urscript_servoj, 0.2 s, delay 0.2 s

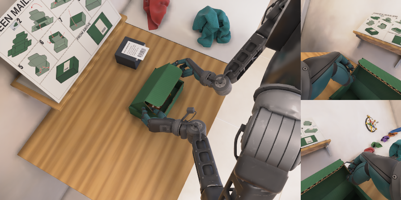R joints 8 30 -78 97 -65 -79 172, 398 -75 136, 79 42 -44, 55 -81 21, 4, tips 18 41 123, 26 63 128, 5 56 127, -11 43 55. L joints -10 33 -54 101 -75 -59 171, 405 134 131, 76 -46 -45, -59 -79 -19, 4, tips 18 -40 123, 26 -62 128, 6 -55 127, -10 -43 55. Torso joints 554. Base. Camera 161 483 1138, 23 -36 -91, -88 -47 -4
servoj([0.1388, 0.5212, -1.3613, 1.6964, -1.1378, -1.3842, 2.9957]) # right
rq_move(245) # right
set_thumb([0.018, 0.041, 0.123]) # right
set_index([0.026, 0.063, 0.128]) # right
set_middle([0.005, 0.056, 0.127]) # right
set_ring([-0.011, 0.043, 0.055]) # right
servoj([-0.1752, 0.5805, -0.9384, 1.7659, -1.3073, -1.0278, 2.9897]) # left
rq_move(245) # left
set_thumb([0.018, -0.040, 0.123]) # left
set_index([0.026, -0.062, 0.128]) # left
set_middle([0.006, -0.055, 0.127]) # left
set_ring([-0.010, -0.043, 0.055]) # left
set_torso([0.554])
set_base([0.000, 0.000, 0.0000])

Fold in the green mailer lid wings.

servoj([0.1444, 0.5390, -1.3672, 1.7089, -1.1236, -1.3431, 2.9936]) # right
rq_move(255) # right
set_thumb([0.017, 0.054, 0.119]) # right
set_index([0.022, 0.047, 0.122]) # right
set_middle([0.005, 0.044, 0.121]) # right
servoj([-0.1699, 0.5921, -0.9454, 1.7698, -1.2917, -0.9893, 2.9855]) # left
rq_move(255) # left
set_thumb([0.018, -0.055, 0.118]) # left
set_index([0.022, -0.044, 0.121]) # left
set_middle([0.005, -0.042, 0.121]) # left
set_base([0.000, 0.000, -0.0001])
